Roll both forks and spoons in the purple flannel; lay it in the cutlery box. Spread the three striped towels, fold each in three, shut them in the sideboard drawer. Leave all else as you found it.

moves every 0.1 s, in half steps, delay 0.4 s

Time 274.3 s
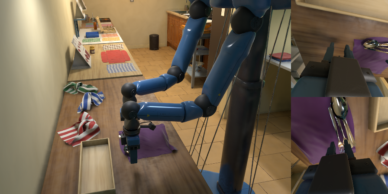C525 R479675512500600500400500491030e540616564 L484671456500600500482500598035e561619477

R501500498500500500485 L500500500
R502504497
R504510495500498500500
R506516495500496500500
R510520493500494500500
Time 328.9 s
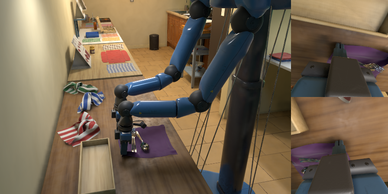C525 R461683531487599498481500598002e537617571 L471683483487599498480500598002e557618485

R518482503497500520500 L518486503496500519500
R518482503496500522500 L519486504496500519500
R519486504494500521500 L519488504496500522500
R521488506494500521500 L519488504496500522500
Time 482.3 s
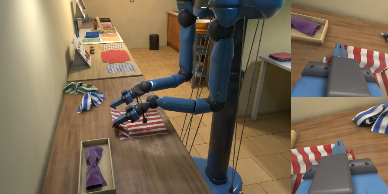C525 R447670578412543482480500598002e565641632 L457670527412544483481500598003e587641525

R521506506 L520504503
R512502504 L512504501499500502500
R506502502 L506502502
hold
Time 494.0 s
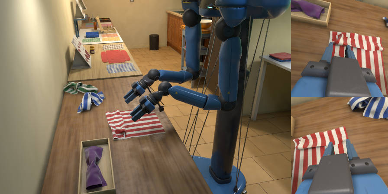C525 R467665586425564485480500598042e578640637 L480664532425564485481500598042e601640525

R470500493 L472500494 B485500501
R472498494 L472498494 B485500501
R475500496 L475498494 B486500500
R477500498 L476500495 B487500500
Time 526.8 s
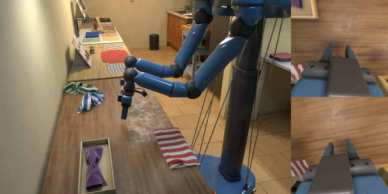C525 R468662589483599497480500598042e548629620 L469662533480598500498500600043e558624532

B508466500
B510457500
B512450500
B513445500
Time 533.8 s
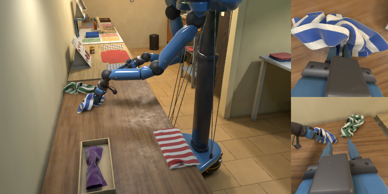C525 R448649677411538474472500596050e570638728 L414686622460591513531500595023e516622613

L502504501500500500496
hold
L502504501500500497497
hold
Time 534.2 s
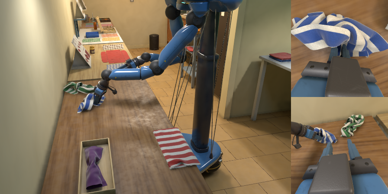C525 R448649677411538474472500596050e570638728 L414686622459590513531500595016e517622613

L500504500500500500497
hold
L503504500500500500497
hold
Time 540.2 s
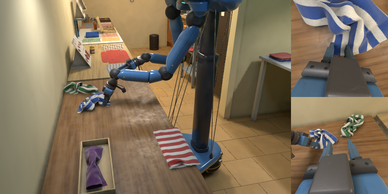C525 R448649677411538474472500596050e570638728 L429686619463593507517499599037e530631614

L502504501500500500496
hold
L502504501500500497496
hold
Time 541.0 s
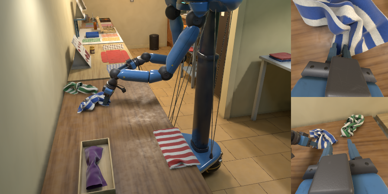C525 R448649677411538474472500596050e570638728 L429686620463593506517500599022e530630614

L500504500500500500496
hold
L502504501500500500496
hold
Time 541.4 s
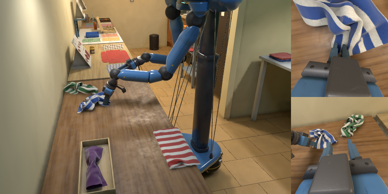C525 R448649677411538474472500596050e570638728 L429686619463593507517500598016e531631614

L500504500501500498505
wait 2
L500500500500500500490
L500496500499498502500
L500484500499498504494
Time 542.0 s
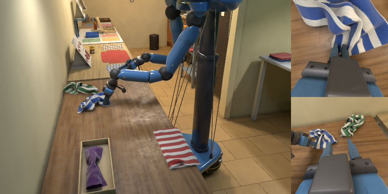C525 R448649677411538474472500596050e570638728 L429686619463593507517500598014e530631614

L501470498501500506500
L498456496501498506500
L495446496501498508500
L494432495502496514500
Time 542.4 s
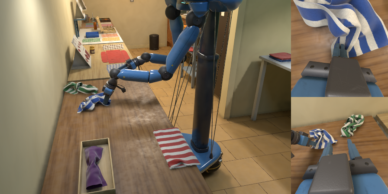C525 R448649677411538474472500596050e570638728 L429685619462592506516500599002e531631614

L490420490503494520500
L489410484503494522500
L489402482503496522500
L488398479503496522500
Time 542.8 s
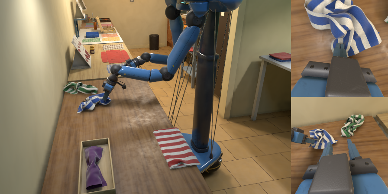C525 R448649677411538474472500596050e570638728 L428676619458590507515500599002e533632614

L490396480502494524500
L492398484500494523500
L494400485500494520500
L495402486501494518500
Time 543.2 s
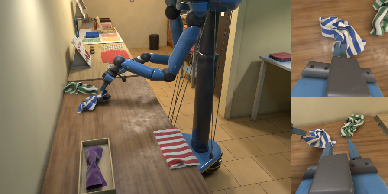C525 R448649677411538474472500596050e570638728 L426656616443582507511500599002e535633613

L495402486501494518500
L497404488500496520500
L498404489500496520500
L497402490501494518500
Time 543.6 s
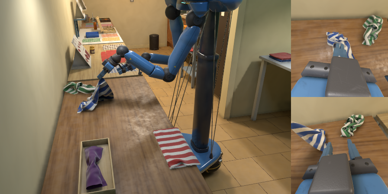C525 R448649677411538474472500596050e570638728 L424631611429570504506500600002e533632611

L498402493501494518500
L499400494500494520500
L502402494498492519500
L504412495498492516500
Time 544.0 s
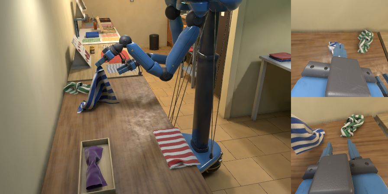C525 R448649677411538474472500596050e570638728 L424611609420560502503500600002e530630611

L504426498500494513500
L503448500500496510500
L501466498500498507500
hold
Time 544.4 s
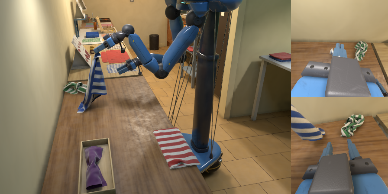C525 R448649677411538474472500596050e570638728 L424587607411546497497500600002e521625611

L500496500
hold
hold
hold
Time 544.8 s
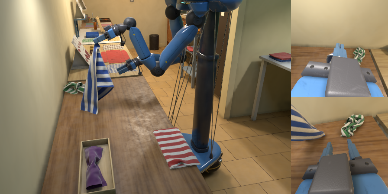C525 R448649677411538474472500596050e570638728 L424577607409540495495500600002e517622611

hold
hold
L502500501
hold
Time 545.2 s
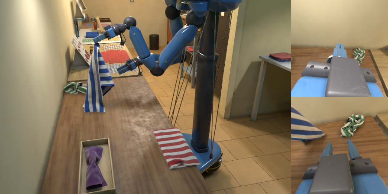C525 R448649677411538474472500596050e570638728 L424577607409541495495500600002e517622611

hold
hold
hold
hold
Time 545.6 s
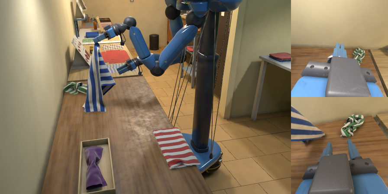C525 R448649677411538474472500596050e570638728 L424577607409541495495500600002e517622611

hold
hold
hold
hold
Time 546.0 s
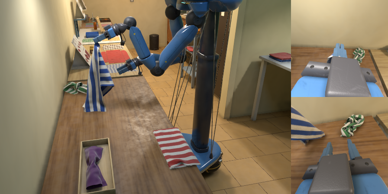C525 R448649677411538474472500596050e570638728 L424577607409541495495500600002e517622611

hold
hold
hold
hold
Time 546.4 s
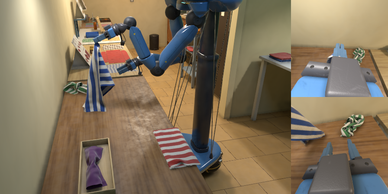C525 R448649677411538474472500596050e570638728 L424577607409541495495500600002e517622611

hold
hold
hold
hold
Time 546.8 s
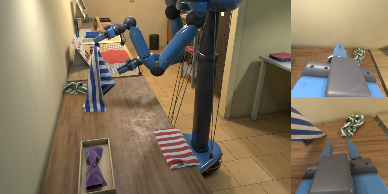C525 R448649677411538474472500596050e570638728 L424577607409541495495500600002e517622611

hold
hold
L500498500503498500500
L500498500507494500500
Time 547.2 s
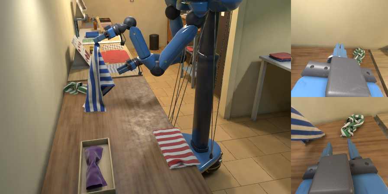C525 R448649677411538474472500596050e570638728 L424577607409541495495500600002e517622611

L500496500514490501500
L500496500522486501500
L500496500526482502500
L500494500530480503500
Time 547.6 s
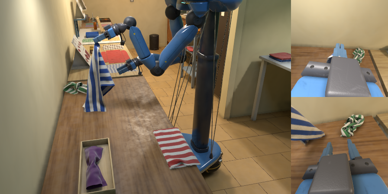C525 R448649677411538474472500596050e570638728 L424577607409541494492497600002e517622611

L500494500530480503500
L499496502530480503500
L499496502532478501500
L499496502532480501500
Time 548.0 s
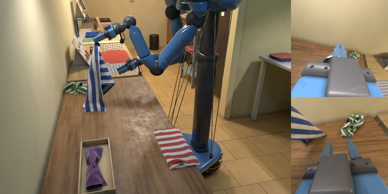C525 R448649677411538474472500596050e570638728 L424576607409541491482481596002e517622612

L500498503530480503500
L500498503530480503500
L498498503532480501500
L498500503532480501500
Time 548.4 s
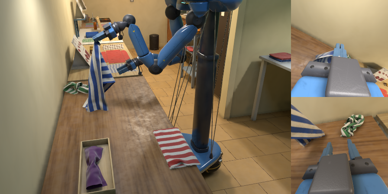C525 R448649677411538474472500596050e570638728 L424575607411543487467458585002e515620614

L499500504532480504500
L498500506532482504500
L498500506532482504500
L498500509532482504500
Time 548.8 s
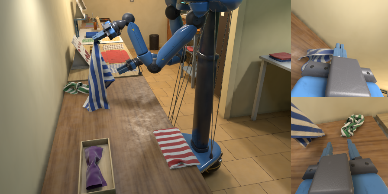C525 R448649677411538474472500596050e570638728 L423575608413546483455437563002e513619616

L497500510532482504500
L497502510532482504500
L496502512533482502500
L495502514533482502500
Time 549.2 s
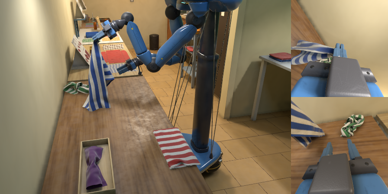C525 R448649677411538474472500596050e570638728 L423575609414547482450424542002e512618617

L496502515532482504500
L496502515532482504500
L494502518528486503500
L494506521519488502500
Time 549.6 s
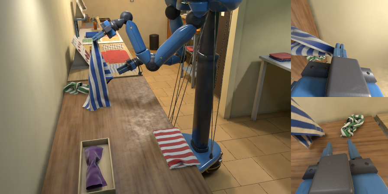C525 R448649677411538474472500596050e570638728 L422576612415550482448416514002e511617618

L494516528513492500500
L492528534510496497500
L491538538507496498500
L490546543507496498500
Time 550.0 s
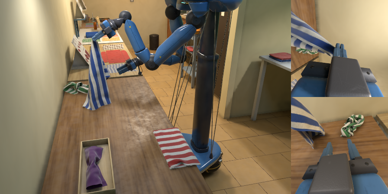C525 R448649677411538474472500596050e570638728 L421577616416552483450415486002e510615621

L490552550507496498500
L489556552507496498500
L490554550507496498500
L491548546506498499500
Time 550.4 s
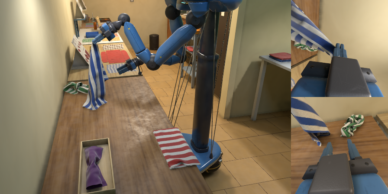C525 R448649677411538474472500596050e570638728 L419584624418554483449416480002e512617624

L493534532504498501500
L497520518503498500500
L498510509
hold
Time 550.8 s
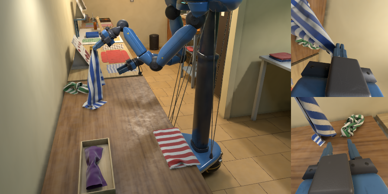C525 R448649677411538474472500596050e570638728 L416596635419557484448419474002e516620628

hold
hold
hold
hold
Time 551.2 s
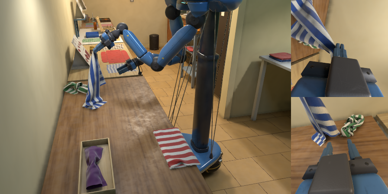C525 R448649677411538474472500596050e570638728 L416600639420557484448419472002e518621630

hold
hold
hold
hold
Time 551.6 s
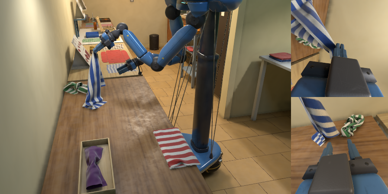C525 R448649677411538474472500596050e570638728 L416600638420557484448419472002e518621630

hold
hold
hold
hold
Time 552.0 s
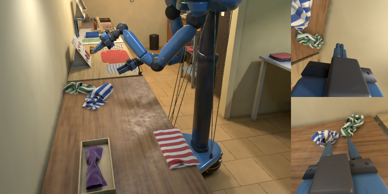C525 R448649677411538474472500596050e570638728 L416600638420557484448419472001e518621630

hold
hold
hold
hold
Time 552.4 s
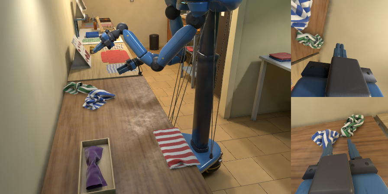C525 R448649677411538474472500596050e570638728 L416600638420557484448419472001e518621630

hold
R498500499501500498492 L502506497502500497529
R497502498502500494500 L506516492503498492500
R492504494505500486500 L511530488506496485500
R486506492509500482500 L515542484510494477500
R484508491511500476500 L517554478512492474500
R486508489512500471500 L519564474513492470500
R486508489510500470500 L519568474514492468500
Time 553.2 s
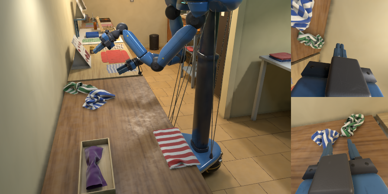C525 R447649677412540474472500596050e569638728 L416602638421559484446421471002e518621630

R486510489510500470500 L519566474514490468500
R486508489512498471500 L520568477514490468500
R486506489513498470500 L518570479514492468500
R484506491513500470500 L518570476514490468500
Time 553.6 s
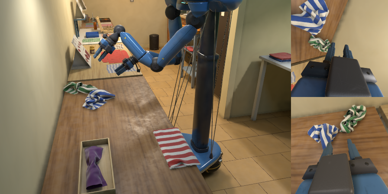C525 R444651675422559478471498596047e556641721 L420615632438577486432438460030e517621625

R484508491510500470500 L516572475511486468500
R486506489510500470500 L515574476510486470500
R487504490512500471500 L517574478510486470500
R489504492511498476500 L517568480509486472500
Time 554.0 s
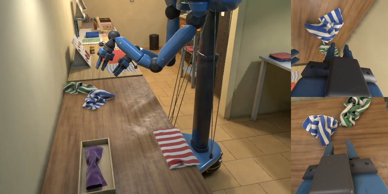C525 R440653672438577483470496595042e540640713 L424631627460591491423461449030e515620621

R490502493508498479500 L512558484508488476500
R495500494505500484500 L508540489506494485500
R498500496503500490500 L505524494503496492500
R500500500 L504510498501498496500
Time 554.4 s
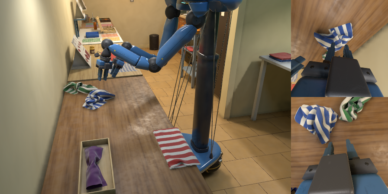C525 R437654670454588489469496595042e529637708 L428646622481598495422482440030e513618618

L503500500
hold
hold
R502500501499500504508 L503506500500496500512
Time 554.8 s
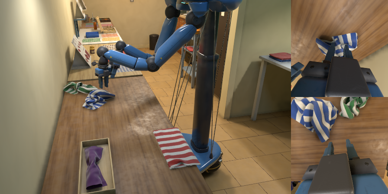C525 R436655669466594493468495595042e521634704 L429656620494600499425495434030e511617616

R505498504497500508500 L504516501500492497500
R510494510495500514500 L509530502498488496500
R514492515493502520500 L510542503498482493500
R517492518491502526500 L510552503499476492500
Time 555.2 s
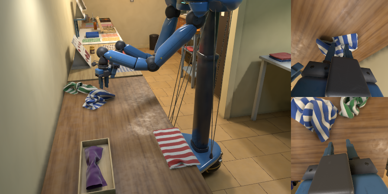C525 R436655669466594493468495595042e522635705 L430656619495600499425495434030e511617616

R518490519488500529500 L509556502499472492500
R520490520488500529500 L506562502498476493500
R520488520488502529500 L500562503498482493500
R519488522487502530500 L491560506498488496500
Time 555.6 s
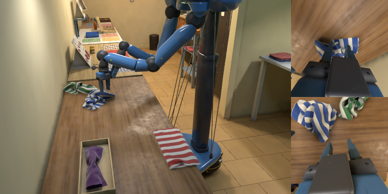C525 R438654671457590490469496595050e528637708 L431663620499600497432497427042e511617617

R519488522487502530500 L483554510
R520488520490502530500 L482538511
R520488520490500530500 L484520511
R521488518490500527500 L491512506
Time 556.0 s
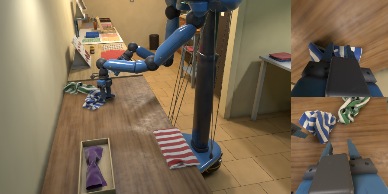C525 R442652675438577483470497595050e544640715 L432677620506600496446500416042e509615617

R518488516490500523500 L498510503
R513492510494500515500 L500506500
R508496506496500509500 L500504500
hold
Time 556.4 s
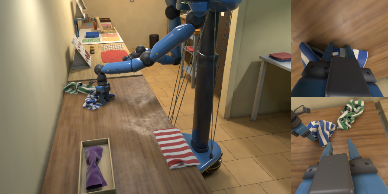C525 R447649681421557477472499596050e565639725 L429686623506600496448500415042e502607619

R499500502
hold
hold
L505504496
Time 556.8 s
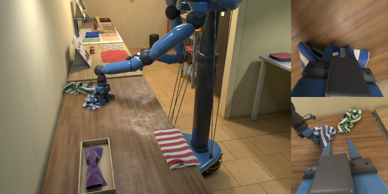C525 R450647683416547475472500596050e571638727 L428687623506600496448500415042e501606619

L512504494
L521504488
L528504483
L532504481
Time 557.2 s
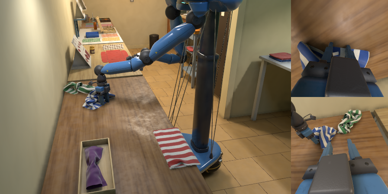C525 R450647683415547475472500596050e571638727 L428687623506600496448500415042e501607619

L533504480
L533504480
L534504481
L534504481
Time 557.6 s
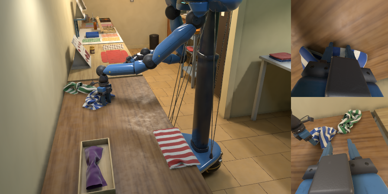C525 R450647683415547475472500596050e571638727 L433687620505600496447500415042e509615617

L530504483
L524504485
L516504489
hold
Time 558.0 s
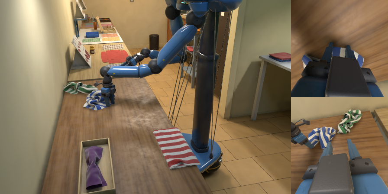C525 R449647683415547475472500596050e571638727 L440687616505600496447500415042e516622615

hold
L504504498
hold
hold
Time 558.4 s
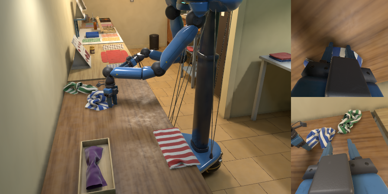C525 R450647683415547475472500596050e571638727 L443687614505600496447500415042e519624614

L503500500500500500500
L501496498502500501500
L500492500503500502500
L496490502502500504500
L489494504
L485498506
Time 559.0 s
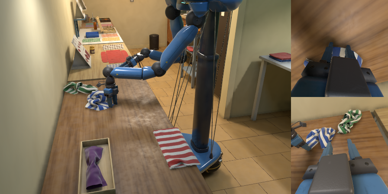C525 R449647683415547475472500596050e571638727 L443687614505600496447500415042e520624614

L489504504
L496508502
L500510500
L500508500
